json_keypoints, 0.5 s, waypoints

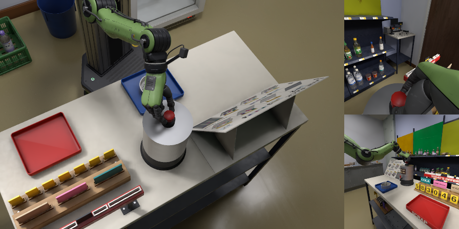R 649 -458 1114, 48 10 -87, 22 -98 1, 14, tips 16 27 124, 15 67 125, 7 44 69, -10 40 61. Base. Camera 918 -890 2058, -24 41 -88, 76 64 9
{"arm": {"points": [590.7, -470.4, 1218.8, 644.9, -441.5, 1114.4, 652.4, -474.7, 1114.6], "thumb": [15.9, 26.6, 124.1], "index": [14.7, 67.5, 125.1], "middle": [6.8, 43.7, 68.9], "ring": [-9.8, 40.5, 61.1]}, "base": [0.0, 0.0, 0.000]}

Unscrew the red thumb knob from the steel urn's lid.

{"arm": {"points": [659.5, -441.9, 1233.8, 642.4, -451.3, 1115.0, 659.1, -462.4, 1115.2], "thumb": [16.4, 42.5, 120.0], "index": [17.1, 49.8, 120.2], "middle": [6.9, 43.7, 64.0], "ring": [-9.8, 41.5, 57.2]}}
